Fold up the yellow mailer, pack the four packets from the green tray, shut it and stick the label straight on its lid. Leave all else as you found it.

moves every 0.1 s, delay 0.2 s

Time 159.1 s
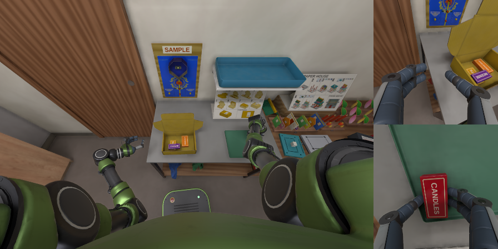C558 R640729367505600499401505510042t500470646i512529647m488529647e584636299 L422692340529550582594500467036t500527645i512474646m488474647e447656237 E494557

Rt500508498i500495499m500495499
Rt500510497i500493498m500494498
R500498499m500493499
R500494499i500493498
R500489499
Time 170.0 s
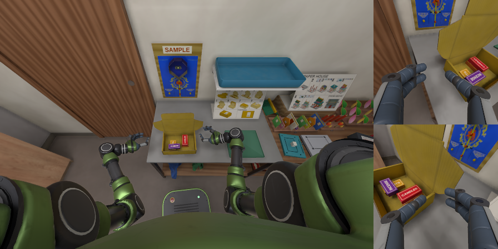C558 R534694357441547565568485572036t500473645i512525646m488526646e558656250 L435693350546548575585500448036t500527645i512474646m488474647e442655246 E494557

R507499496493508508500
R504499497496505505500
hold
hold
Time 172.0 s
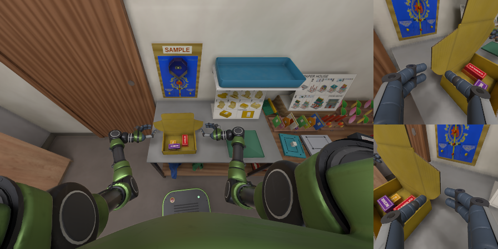C558 R534694369434539564570500571032t500475645i512524646m488525646e561655262 L441694366560538570576500435032t500525645i512476646m488476646e433651262 E494557

R484498503501496501500t500508498i500494499m500493499 L515498503501504500500t500492498i500505499m500506499
R490498499t500502500i500499500m500499500 L510498499t500499500i500501500m500501500
R496499499500499500500t500498500m500501500 Lt500502501m500499501
L501500500i500498501
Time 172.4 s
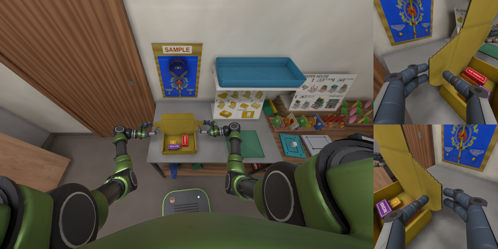C558 R528694371431537562567500575023t500480644i512521646m488520646e561654267 L446694368564537567573500431023t500520644i512479646m488480646e433650267 E494557

Rt500503501i500497501m500497501 Lt500498501i500502501m500503501
Rt500503501 Lt500496500i500504500m500505500
Rt500504500i500496500m500495500 Lt500495500i500505500
Rt500505500i500495500m500494500 Lt500495500i500505500m500506500
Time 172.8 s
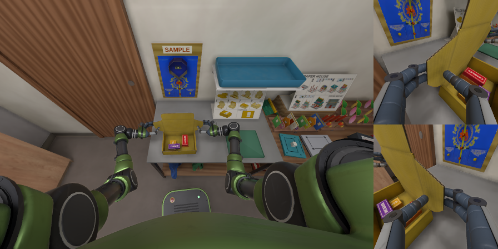C558 R528694371431538561566500575024t500479645i512520647m488520647e561654268 L446694368564537567573500431024t500521645i512479647m488480647e433649267 E494557

Rt500505500i500494500m500494500 Lt500495500i500505500m500505500
Rt500505500m500494500 Lt500495500i500505500m500505500
Rt500505500i500495500m500494500 Lt500495500i500505500m500506500
Rt500505500i500494500m500494500 Lt500495500i500505500m500506500
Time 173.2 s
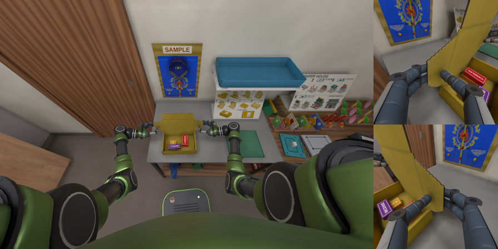C558 R528694371431538561566500575012t500485645i512514647m488513647e561654268 L446694368564537567573500431012t500515645i512485647m488486647e433649267 E494557

Rt500501500i500494500m500494500 Lt500499500i500505500m500501499
R500499499t500499500i500494500m500499499 Lt500501500i500505500m500500499
Ri500494500 Li500505500
Rt500505498i500498499m500495498 Li500505500
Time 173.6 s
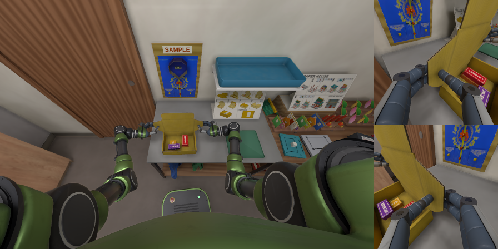C558 R528694371431538561566500575007t500486646i512508647m488511648e561654268 L446694368564537567573500431008t500514646i512491647m488486647e433649267 E494557

Rt500511496i500496497m500491497 Lt500497499i500501499m500503499
Rt500515494i500493496m500488496 Lt500492497i500504498m500506498
Ri500493496m500488495 Lt500488495i500507496m500510496
Lt500488495i500508496m500510496
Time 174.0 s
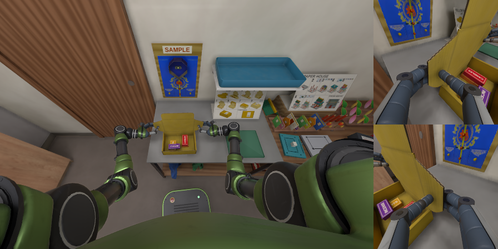C558 R528694371431538561566500575001t500489645i512505646m488509647e561654268 L447694368564537567573500431004t500512645i512493646m488488647e433649267 E494557

R501499499500501500500 L500499498i500509496m500510496
R500499495500504500500 L501499495500497500500
R498499491501508501500 L502499491501492499500
R496499484502513501500 L506499485502487499500
